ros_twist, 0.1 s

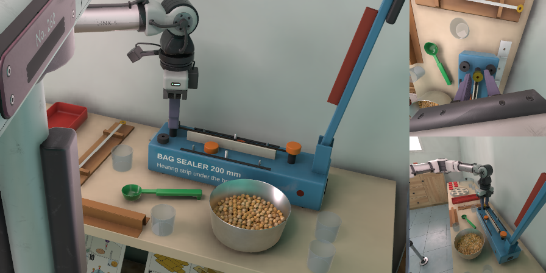R 740 -239 113, 0 0 -100, 100 8 0, 29. Base. Camera -300 -310 710, 85 0 -52, 4 -100 7

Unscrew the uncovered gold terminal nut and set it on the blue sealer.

twist: {linear: {x: 0.000, y: 0.000, z: 0.000}, angular: {x: 0.00, y: 0.00, z: -1.31}}
gripper: {position: 0.029}
cmd_vel: {linear: {x: 0.000, y: 0.000}, angular: {z: 0.00}}
